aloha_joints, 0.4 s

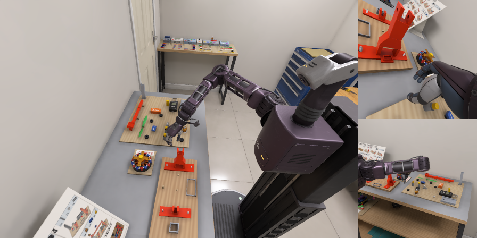R joints 100 57 -124 112 71 -28 24, 481 -158 920, -1 2 -100, 75 66 1, 34, tips 12 16 104, 20 63 105, 5 63 106, -8 34 55, -18 33 50. Torso joints 685. Base. Camera 441 433 1614, 3 -75 -66, -100 -7 4
[1.748, 0.993, -2.164, 1.953, 1.242, -0.494, 0.418, 0.42, 0.012, 0.016, 0.104, 0.020, 0.063, 0.105, 0.005, 0.063, 0.106, -0.008, 0.034, 0.055, -0.018, 0.033, 0.050, 0.685, 0.000, 0.000, 0.000]

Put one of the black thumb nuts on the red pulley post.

[1.657, 1.229, -2.116, 2.008, 1.378, -0.493, 0.018, 0.42, 0.013, 0.016, 0.105, 0.020, 0.063, 0.105, 0.005, 0.062, 0.106, -0.008, 0.034, 0.056, -0.018, 0.033, 0.050, 0.685, 0.000, 0.000, 0.000]
